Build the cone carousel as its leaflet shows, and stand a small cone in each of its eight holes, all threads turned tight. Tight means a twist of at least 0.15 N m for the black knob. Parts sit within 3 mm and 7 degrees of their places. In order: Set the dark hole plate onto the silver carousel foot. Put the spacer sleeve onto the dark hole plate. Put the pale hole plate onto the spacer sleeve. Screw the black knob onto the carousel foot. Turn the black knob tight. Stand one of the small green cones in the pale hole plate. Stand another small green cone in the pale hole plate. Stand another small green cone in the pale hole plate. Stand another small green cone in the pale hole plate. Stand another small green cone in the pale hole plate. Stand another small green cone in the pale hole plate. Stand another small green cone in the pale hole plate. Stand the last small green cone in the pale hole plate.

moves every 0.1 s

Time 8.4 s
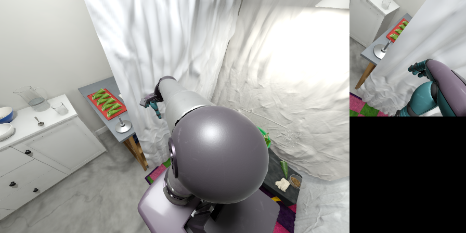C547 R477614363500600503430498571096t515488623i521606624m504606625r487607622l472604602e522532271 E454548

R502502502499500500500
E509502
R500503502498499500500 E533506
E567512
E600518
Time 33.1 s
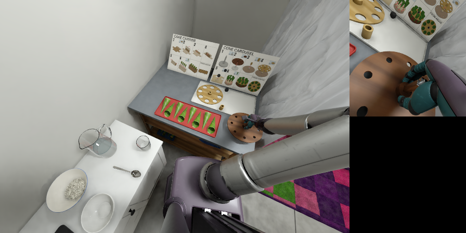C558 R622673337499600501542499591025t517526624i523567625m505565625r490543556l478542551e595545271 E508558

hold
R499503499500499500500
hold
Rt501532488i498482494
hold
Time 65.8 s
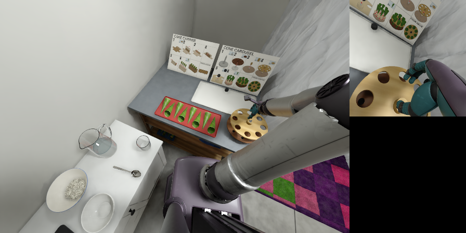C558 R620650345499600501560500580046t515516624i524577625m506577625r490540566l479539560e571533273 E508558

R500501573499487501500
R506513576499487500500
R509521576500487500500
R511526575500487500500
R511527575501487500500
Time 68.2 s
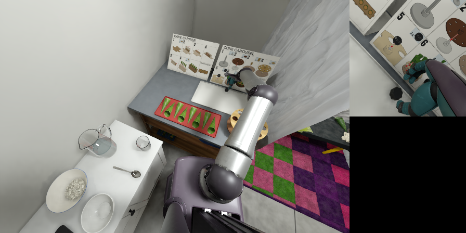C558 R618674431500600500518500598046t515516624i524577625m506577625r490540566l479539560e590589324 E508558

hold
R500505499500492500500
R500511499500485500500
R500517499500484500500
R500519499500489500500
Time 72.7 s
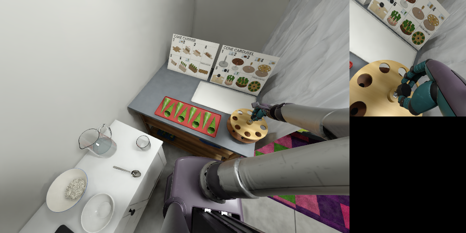C558 R622646338500600500542500591023t516526624i525564626m506564625r490543556l478542551e580534257 E508558

R500505496500501500500t504528490i496484494
hold
R499500499
hold
hold
hold
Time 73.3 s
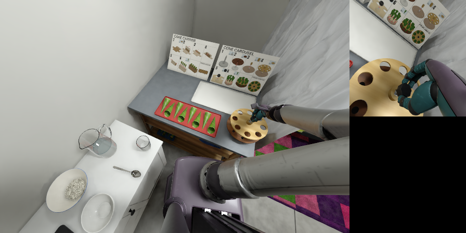C558 R622648337500600500543500590023t517526624i523564626m506564625r490543556l478542551e580535257 E508558

R500501500
R500503500499500500500
R501507500t502528490
R500509500
R500511500
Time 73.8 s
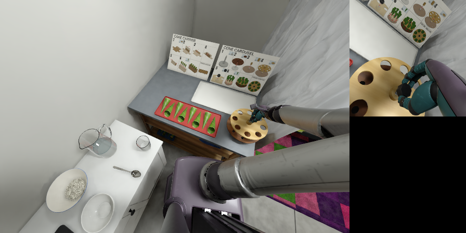C558 R622650337500600499543501590023t516526624i523564626m506564625r490543556l478542551e581535258 E508558

R500510500
R500507500
hold
hold
hold
R500501499500506500500t501525492i498486496m500491497
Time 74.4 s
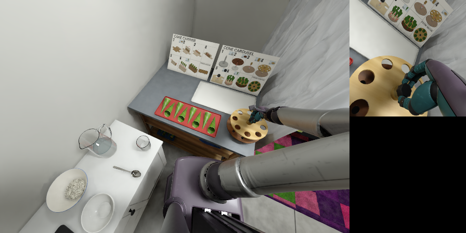C558 R622652337500600499543501590023t516526624i523564625m506564625r490543556l478542551e583536259 E508558

R500501499500512500500t501523493i499487496m500492497
R500501499500517500500t501521494i499488496
R500501499500519500500t501520494m500492497
R500501499500520500500t502519495i498489497
R500501499500521500500t503519495i498490497m500493498
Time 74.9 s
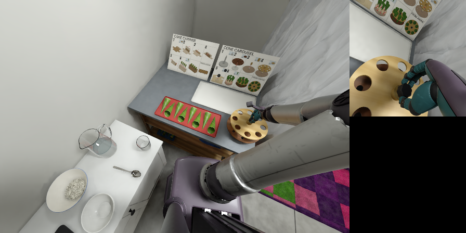C558 R622652337499600499561501579023t514525624i524563625m506564625r490543556l478542551e573533269 E508558

R500501499500521500500t504518495
R500501499500521500500e461500536
R500500499500520500500
R500500499500521500500
R500500499500521499500
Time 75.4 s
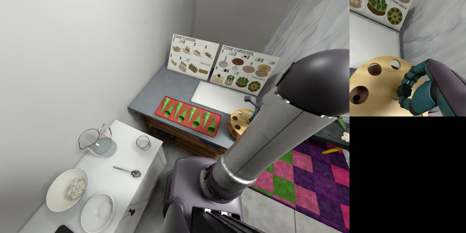C558 R622652337499600500581501559023t514525624i524564625m506565625r490543556l478542551e558533283 E508558

R500500499499521499500e461510534
R500500499499522499500
R500501499499531500500e458518537
R500501499500543500500
R500500499500555500500
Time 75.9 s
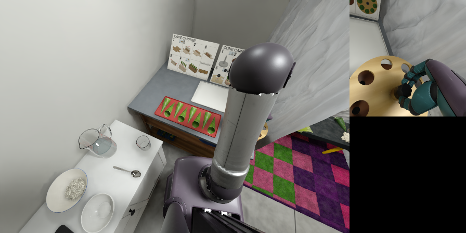C558 R622652337498600499597502524024t514525624i524564625m506564625r490543556l478542551e542539297 E508558

R500500499500562499500
R500500499500565499500
R500500499500566499500
R500500499500567500500t504518495e501546546
R499500499500567500500
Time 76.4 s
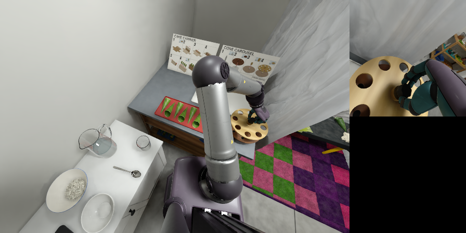C558 R622652336499600501580501440024t514525624i524564625m506564625r490543556l478542551e529557318 E508558

R499500499500568500500
R499501499500567501500
R500501499500567501500
R500501499500567501500i498491497
R500501499500555501500t502508499i499496499m500497499
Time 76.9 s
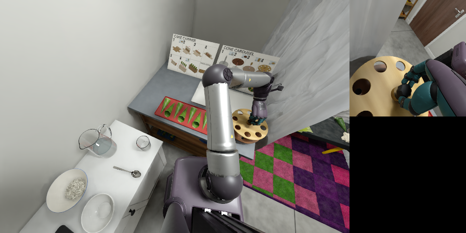C558 R622653336501600501498501400024t515525624i524564625m506564625r490543556l478542551e543572330 E508558

R500501499500535501500t500499500i500501500m500501500
R500500499501517501500t500498500i500502500m500502500
Rt501496500i500504500m500504500
Rt501493500i500510500m500509500r500499502l500499502
Rr500497504l500499503
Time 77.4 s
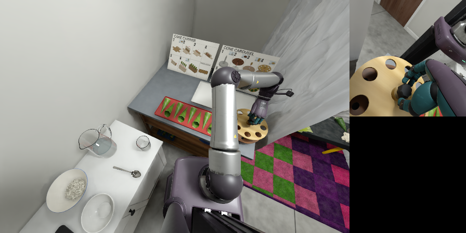C558 R622653336500600501467501406034t515520624i524569626m506570625r490543557l478542551e550575332 E508558

Rt500498500i500505500m500505500r500497505l501498506
Rt500501500m500501500r500499506l500499504
R500500499500496500500i499500500r500500504l500500502
R500500500500480500500r500501503l500500502
R500500500500462500500r500500502
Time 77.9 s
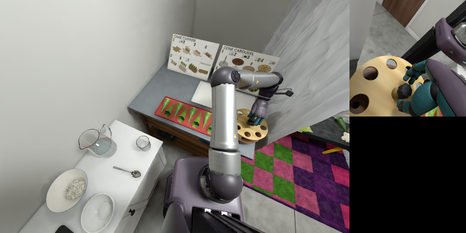C558 R622653336500600501469501405041t515519624i524575626m506575626r490540564l478540556e548574331 E508558

R499499500499448500500r500500502
R499498499499443500500l501500501
R499498499499441499500
R500498499499440499500l500499501
R500499500499440499500l500499501
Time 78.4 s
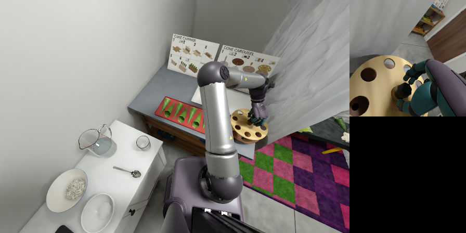C558 R622653336499600501547501412041t515519624i523575626m506575626r490540566l479540559e533564325 E508558

R500499500499440499500
R500499500500441499500
R499499499500441499500
R499499499500440499500
R499500499500441499500
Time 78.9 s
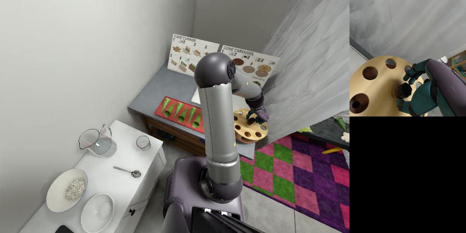C558 R622653337499600499597501476041t515519624i523575626m506575626r490540566l478539559e530549310 E508558

R500500499501445499500
R500500499501449500500
R500498499501460499500
R501497499501475499500
hold
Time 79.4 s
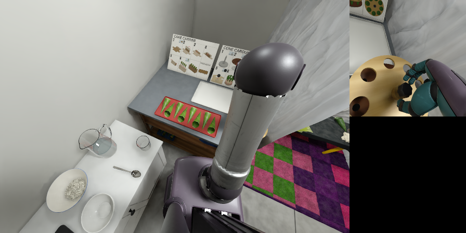C558 R621653337500600499591500541041t515519624i523575626m506575626r490540566l478539559e546536292 E508558

hold
hold
hold
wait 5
R500500499500501500500t500505500i500495500m500494500
R500500499500502500500
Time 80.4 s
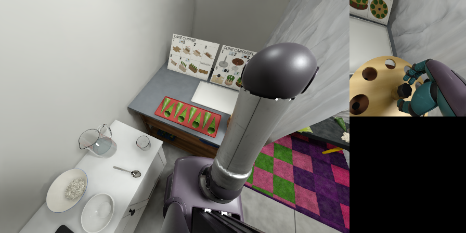C558 R622653337500600500590500543038t515520624i523573626m506573626r490540566l478539559e548535291 E508558

R500500499500503500500i500494500m500494500
R500499499500503500500t500504500i500494500m500494500
R500499499501503500500t500504500i500494500m500494500
R500500499501503500500t500504500i500494500m500499500
R500500498500503500500t500503499i500498499m500497498
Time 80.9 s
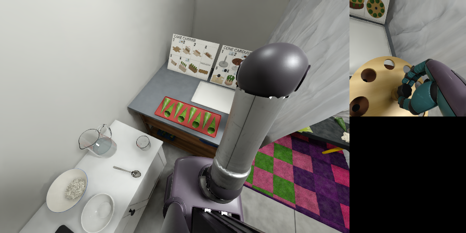C558 R622653337500600500592500540027t515524625i524566626m506567626r490540566l478539559e546536292 E508558

R499500498500506500500t501510497i499496498m500494497r500500498l500500498
R500501498499520501500t501515496i499493497m500491496r500500497l501500497
R500500499500537500500t501511498i499494499m499493498
R500499499500552500500i499494499m499493498r500500497l501501497e448539550
R500499499500562499500t501512497m499493498r500500497
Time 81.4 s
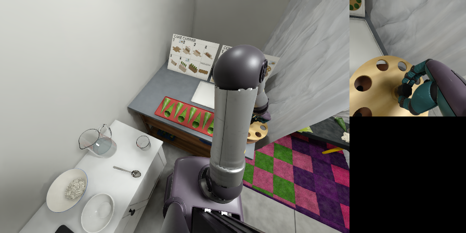C558 R622653337499600500600501507025t515526624i524565626m506566625r490540563l479539556e535543303 E508558

R500499499500567499500t501514496i499493498m500492497l500500498
R499499499500569499500t501516496i499492498m500491497r500500497l500500498
R499499499500569500500l500500498
R499500499500569501500r500501497l500501498
R500500499500570501500l500501498
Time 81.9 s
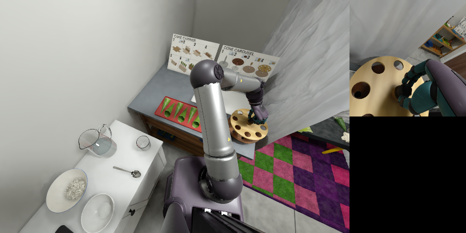C558 R622653336501600501562500422024t516526624i524565626m507566626r490540558l479540553e529563323 E508558

R500500499500570501500
R499500499500570501500r499501499l500501499
R499500499500569501500t501514496
R499500499500556502500t500507499i499496499m500496499
R499500499500536502500t500499500i500501500m500501500r501499500l500499500
